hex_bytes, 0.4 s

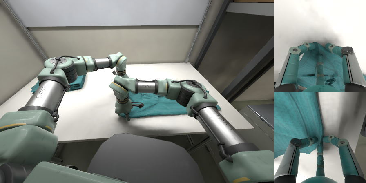R -68 488 291, 0 100 1, -59 1 -81, 17, tips 0 -15 144, 14 8 145, -15 9 145. L -103 485 515, 0 100 0, 23 0 97, 32, tips 0 25 147, 21 -12 147, -19 -12 146. Base. Camera 502, 0 70 72, 100 0 0

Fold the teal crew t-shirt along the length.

8017FF7F9800800800CD38007C681383882280C7D681380C8018077FA800800800EFB80077F7D37578627BA8CC86D7AC800800800
